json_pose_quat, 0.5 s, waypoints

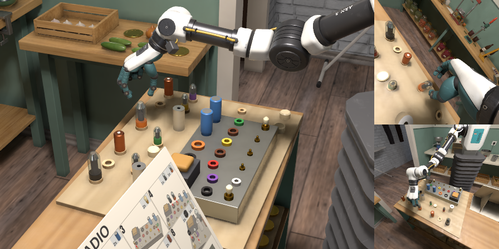R 584 -489 127, 0 0 -100, 100 7 0, 42, tips 14 18 124, 24 75 125, 6 75 125, -10 40 66, -21 39 60. Base. Camera 483 873 882, -2 -85 -53, -100 2 0
{"arm": {"position": [0.584, -0.489, 0.127], "rotation": [0.001, -0.681, -0.733, 0.000], "gripper": 0.042, "thumb": [0.014, 0.018, 0.124], "index": [0.024, 0.075, 0.125], "middle": [0.006, 0.075, 0.125], "ring": [-0.010, 0.040, 0.066], "little": [-0.021, 0.039, 0.060]}, "base": [0.000, 0.000, 0.000]}

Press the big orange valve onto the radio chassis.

{"arm": {"position": [0.585, -0.489, 0.087], "thumb": [0.015, 0.018, 0.124]}}
